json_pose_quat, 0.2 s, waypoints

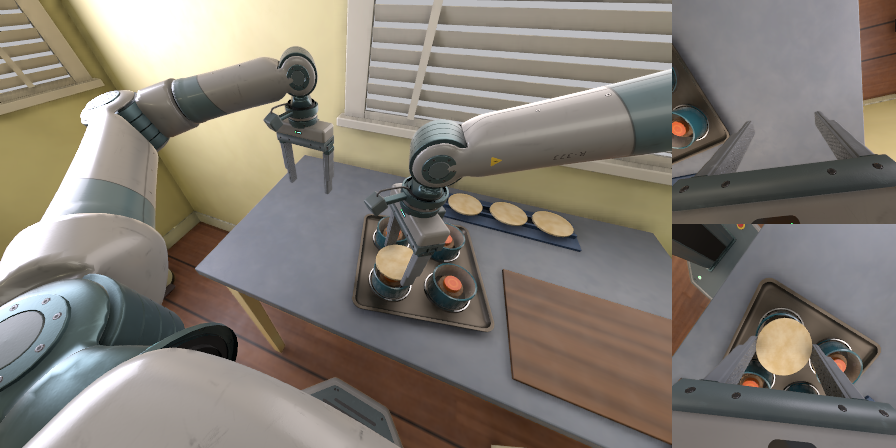R 434 40 86, 1 0 -100, 79 61 1, 89. L 544 329 127, 0 0 -100, 0 100 0, 103. Base. Camera 126 38 503, 61 31 -73, 45 -89 0
{"right": {"position": [0.434, 0.040, 0.086], "rotation": [0.004, 0.441, 0.897, 0.003], "gripper": 0.089}, "left": {"position": [0.544, 0.329, 0.127], "rotation": [0.002, 0.000, 1.000, -0.002], "gripper": 0.103}, "base": [0.000, 0.000, 0.000]}

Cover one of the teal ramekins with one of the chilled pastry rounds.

{"right": {"position": [0.423, 0.041, 0.082], "rotation": [0.000, 0.439, 0.898, 0.001], "gripper": 0.088}, "left": {"position": [0.544, 0.328, 0.127], "rotation": [0.003, -0.002, 1.000, -0.003]}, "base": [0.000, -0.001, 0.000]}
